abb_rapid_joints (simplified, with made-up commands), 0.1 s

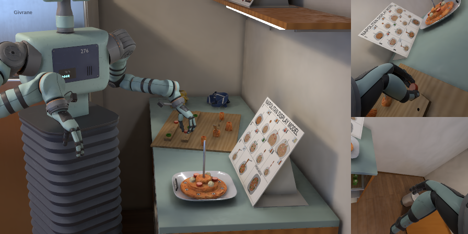R joints 38 56 -33 132 78 -115 100, 418 -203 250, 0 0 -100, 100 0 0, 81, tips 13 -10 103, 18 89 104, 3 90 105. L joints -46 21 30 128 60 -63 14, 156 476 73, 0 0 -100, -95 -31 0, 17, tips 13 -23 105, 18 -52 106, 3 -53 105. Torso joints 339. Base. Camera 1537 -735 752, -73 61 -32, 64 77 0
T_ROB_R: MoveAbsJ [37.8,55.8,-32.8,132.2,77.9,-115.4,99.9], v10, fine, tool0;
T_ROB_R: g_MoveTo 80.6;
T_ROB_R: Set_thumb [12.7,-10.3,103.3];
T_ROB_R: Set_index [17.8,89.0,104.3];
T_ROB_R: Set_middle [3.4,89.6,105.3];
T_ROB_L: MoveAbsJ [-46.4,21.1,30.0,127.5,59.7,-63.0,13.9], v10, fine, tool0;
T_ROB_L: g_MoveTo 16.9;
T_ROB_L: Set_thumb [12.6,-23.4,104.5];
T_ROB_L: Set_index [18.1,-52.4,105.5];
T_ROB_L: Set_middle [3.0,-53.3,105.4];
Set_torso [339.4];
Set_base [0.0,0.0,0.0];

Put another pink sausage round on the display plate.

T_ROB_R: MoveAbsJ [37.8,55.8,-32.7,132.2,77.9,-115.4,99.9], v10, fine, tool0;
T_ROB_R: Set_thumb [12.6,-10.3,103.3];
T_ROB_L: MoveAbsJ [-37.0,14.4,26.1,133.3,46.5,-77.1,31.5], v400, fine, tool0;
T_ROB_L: g_MoveTo 2.1;
T_ROB_L: Set_thumb [12.7,-29.2,103.5];
T_ROB_L: Set_index [17.7,-49.2,104.5];
T_ROB_L: Set_middle [3.1,-52.7,104.9];
Set_base [-0.1,0.0,0.0];
